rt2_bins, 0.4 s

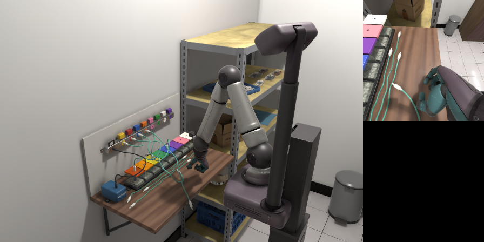R 450 -94 915, 53 20 -83, -30 -87 -40, 11, tips 17 29 107, 18 66 108, 7 43 74, -10 40 66, -21 39 60. Base. Camera -328 1153 1854, 51 -76 -41, -83 -56 0

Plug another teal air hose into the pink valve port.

0 172 133 119 74 140 102 226 128 128 128 128 128 128 128 128 128 128 128 128 128 128 128 128 128 128
